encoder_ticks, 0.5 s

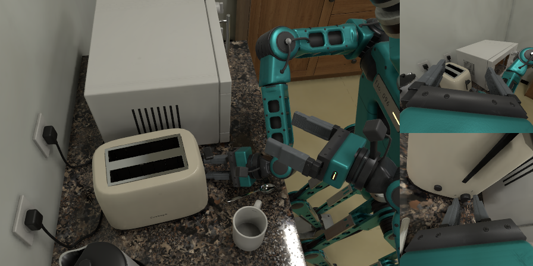R joints 105 -10 -126 92 -132 91 79, 532 15 948, 87 -31 -39, 9 -67 74, 32. L joints 58 61 -10 136 -101 59 13, 401 160 1278, 74 -67 -7, -66 -70 -26, 94. Torso joints 170. Camera 571 535 1806, -2 -60 -80, -99 9 -4
3245,1935,617,3099,546,3087,2950,32,2712,2740,1937,3594,901,2716,2199,94,170

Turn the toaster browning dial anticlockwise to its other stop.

3197,2169,742,3244,422,2894,3209,32,2712,2740,1938,3594,901,2716,2199,94,170
